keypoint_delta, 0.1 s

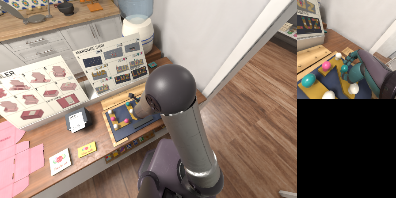R 27 662 390, 0 93 37, 70 -26 67, 32, tips 15 23 124, 24 69 125, 6 69 126, -10 42 57, -22 41 52. Base. Camera 718, 0 86 51, 100 0 0

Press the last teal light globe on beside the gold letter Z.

R501487498497502496504500502t500498500i500503500m500504500r500498505l501499504 B500500500
